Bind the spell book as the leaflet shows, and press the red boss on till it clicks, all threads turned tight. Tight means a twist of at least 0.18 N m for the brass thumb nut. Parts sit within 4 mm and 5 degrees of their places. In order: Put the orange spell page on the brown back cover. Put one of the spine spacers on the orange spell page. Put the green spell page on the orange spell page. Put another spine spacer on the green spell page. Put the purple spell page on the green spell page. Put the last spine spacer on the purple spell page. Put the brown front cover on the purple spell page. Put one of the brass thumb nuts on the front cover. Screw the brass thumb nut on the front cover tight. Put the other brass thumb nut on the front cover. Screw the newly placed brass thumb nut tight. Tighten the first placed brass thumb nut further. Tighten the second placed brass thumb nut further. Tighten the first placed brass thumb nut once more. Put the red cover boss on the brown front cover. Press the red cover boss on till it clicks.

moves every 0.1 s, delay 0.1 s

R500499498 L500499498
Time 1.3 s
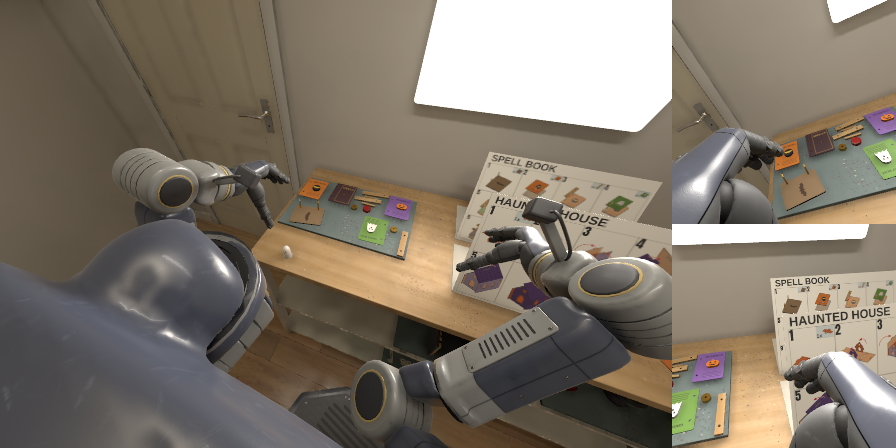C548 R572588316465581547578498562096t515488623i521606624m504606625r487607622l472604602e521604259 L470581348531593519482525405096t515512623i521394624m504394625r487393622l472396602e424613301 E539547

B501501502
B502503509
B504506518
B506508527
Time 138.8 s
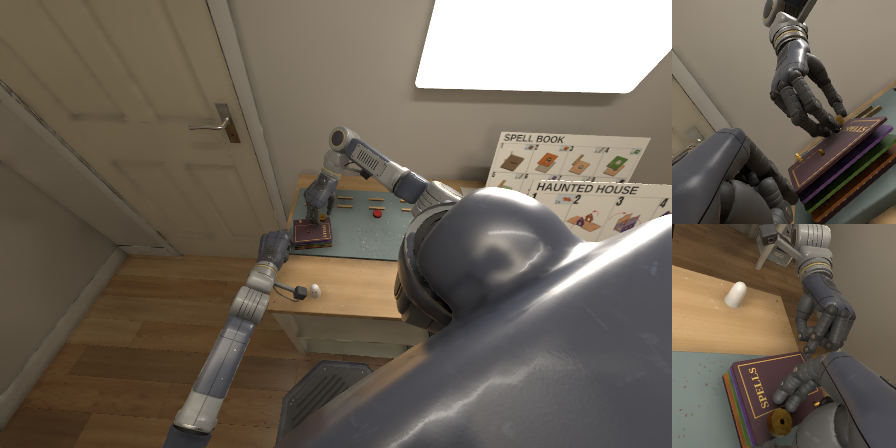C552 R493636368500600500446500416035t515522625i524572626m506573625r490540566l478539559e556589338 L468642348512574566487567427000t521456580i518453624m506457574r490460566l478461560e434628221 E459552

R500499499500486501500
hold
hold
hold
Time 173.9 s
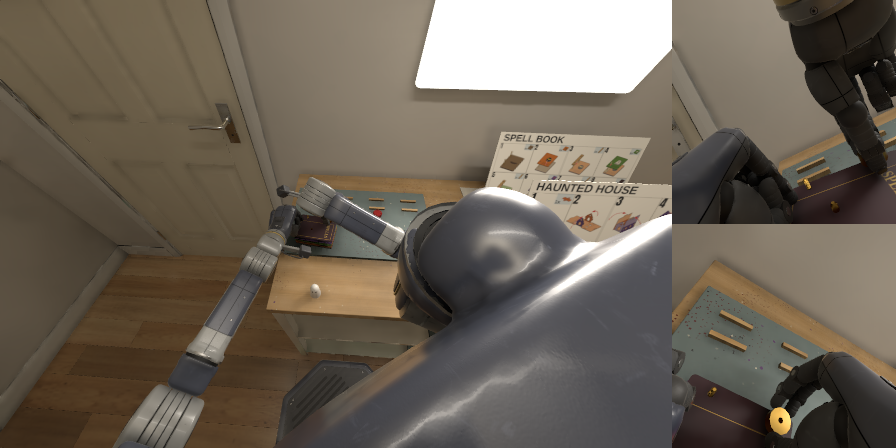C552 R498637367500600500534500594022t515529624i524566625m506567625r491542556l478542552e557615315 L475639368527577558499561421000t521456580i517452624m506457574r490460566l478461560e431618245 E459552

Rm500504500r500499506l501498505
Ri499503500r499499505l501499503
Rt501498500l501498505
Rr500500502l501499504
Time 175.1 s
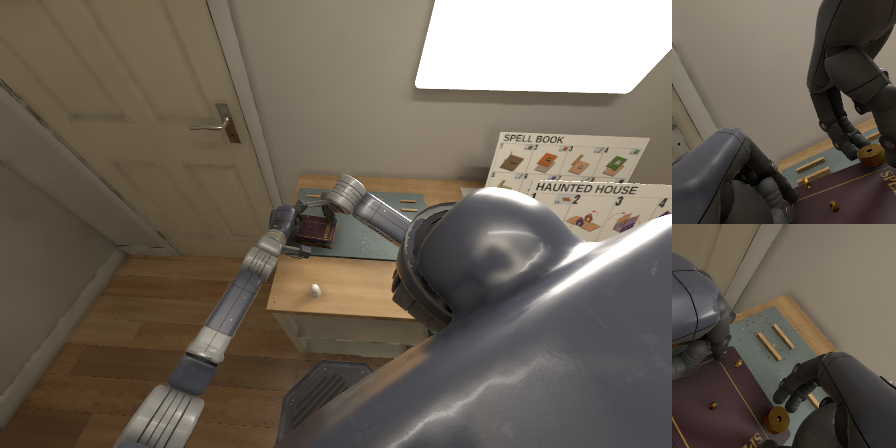C552 R498637367501600500460501592034t515522624i524572625m506571625r490540566l479539559e576608307 L475639368527577558499561421000t521456580i517451625m506457574r490460566l478461560e431618245 E459552

R500499500500451501500
R501499500500452501500
R501499500500451501500
R500498500500450500500
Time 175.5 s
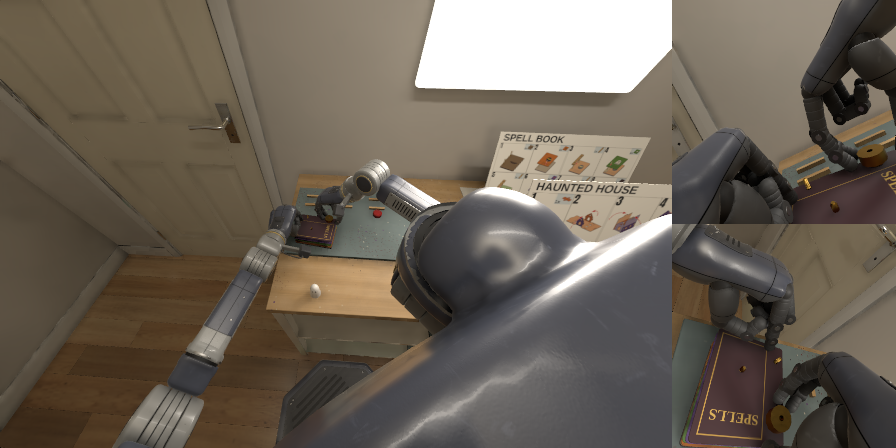C552 R499637367501600500409501540034t515522624i524572625m506571625r490540566l479539559e583596313 L475639368527577558499561421000t521456580i517452625m506457574r490460566l478461560e431618245 E459552

R499498501500450500500
R499499500500450501500
R499499500500450501500
R499499500500449500500e465480537
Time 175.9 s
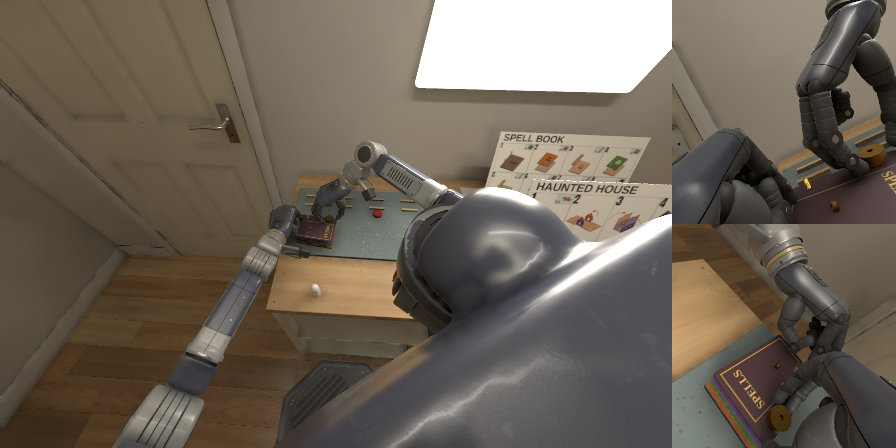C552 R499637368500600500406500467034t515522624i524572625m506571625r490540566l479539559e574590327 L475639368527577558499561421000t521456580i517452625m506457574r490460566l478461560e431618245 E459552

R499499499500449500500
R499499499500451500500e460480530
R499499499500467500500
hold
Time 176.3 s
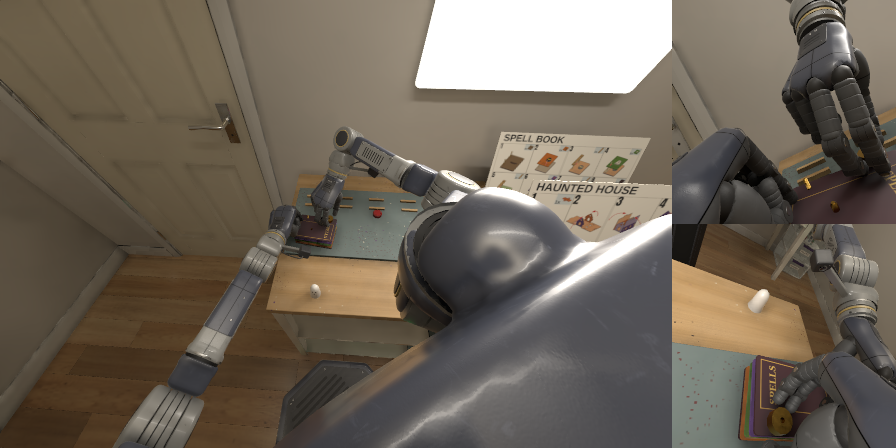C552 R499637368500600500452500412034t515522624i524572625m506571625r490540566l479539559e560582340 L475640368527577558499561420000t521456580i517453624m506457574r490460566l478461560e431618245 E459552

R501499499
Li500501500
R500500499500500500500
hold
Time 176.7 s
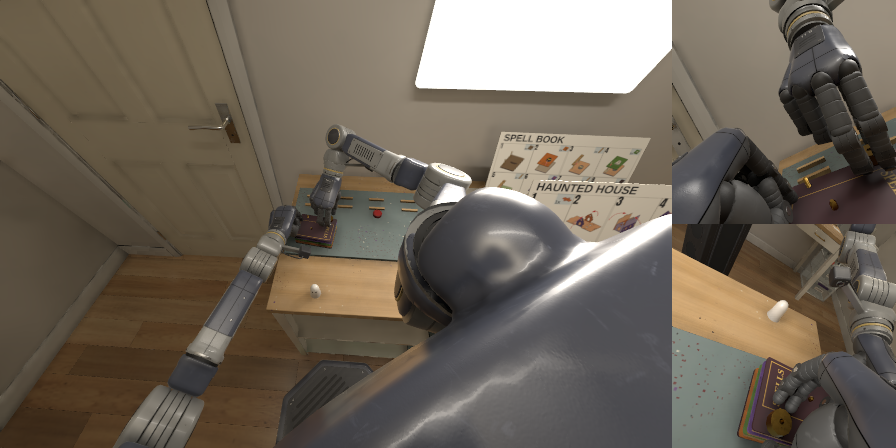C552 R499637368500600500456500410034t515522624i524572625m506571625r490540566l479539559e559582340 L475640368527577558499561420000t521456580i517453624m506457575r490460566l478461560e431618245 E459552

Rt500506500i500494500m500494500
R499499499t500501500i500500501m501500500
Rt500506499i500498499m500498499r500500499l500500499 Li500499500
Rt500503500i500496500m500496500r500500501l500500501
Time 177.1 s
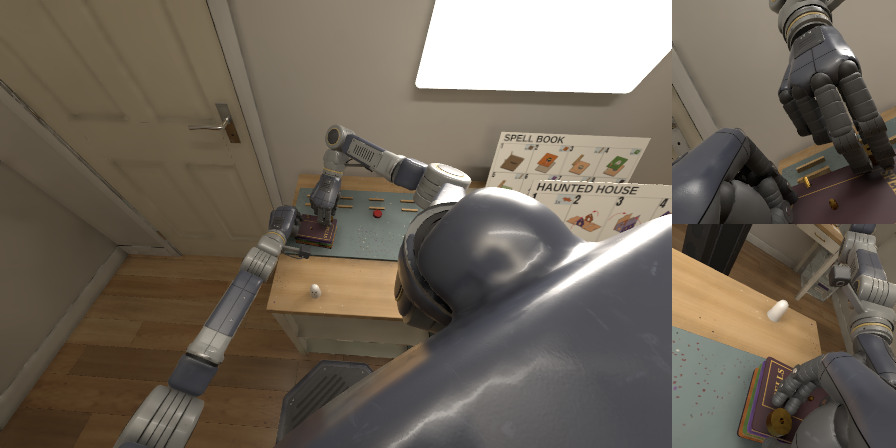C552 R498637368500600499456500410029t515525624i524569626m506569625r490540566l479539559e559582340 L475640368527577558499561420000t521456580i517453624m506457575r490460566l478461560e431618245 E459552

R499500499m500496501r500500501l500500501
Rr500500501l500500501
R500500499501508500500t499502500i500501500m500496500 Li500499500
R501499499501527500500t499503501i500501500m500496500
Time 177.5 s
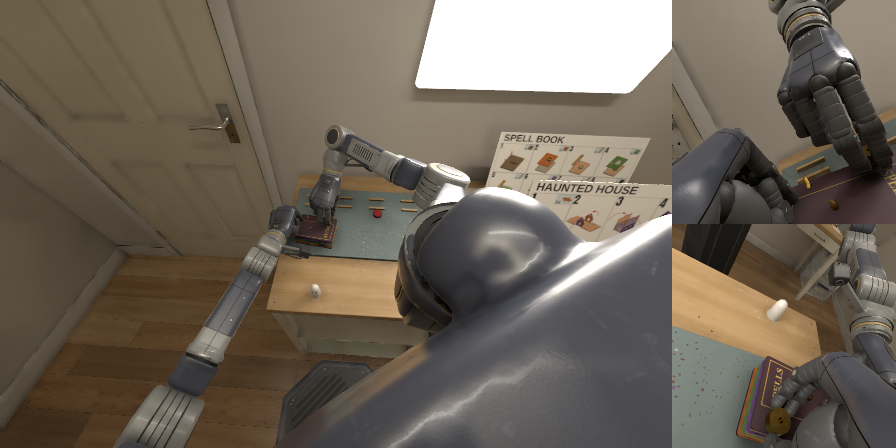C552 R498637368500600500455500411022t516528624i524566626m506566626r490540567l479539560e560583339 L475639368527577558499561420000t521456580i518453624m506457575r490460566l478461560e431618245 E459552

R502499498500543500500e535515476
R502499498500549500500t501503499i500496499m500498499r500500499l500500499
R501499498500550500500t502510497i499493499m500494497r500500497l500500497e535517467
R500499499500551501500t502518493i499488497m499489495l501500497
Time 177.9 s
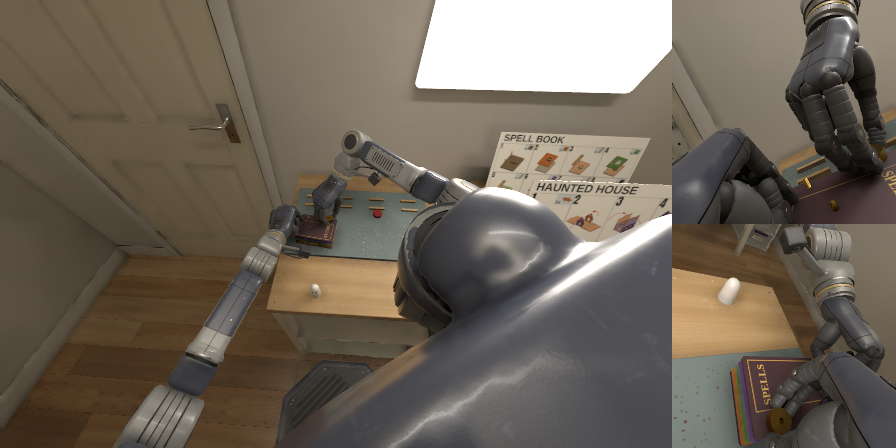C552 R499637368501600500411501455018t515531624i524565625m506564625r490540566l479539560e575590327 L475639368527577558499561420000t521456580i518454624m506457575r490460566l478461560e431618245 E459552

R500500498500550500500t502516495r500500497e526514466
R499499497500549500500t501512496r500500497l501501497 Li499499500
R499499497501548500500r500500497 Li499497501
R499499498501547501500m501494498r500500497 Li499498501
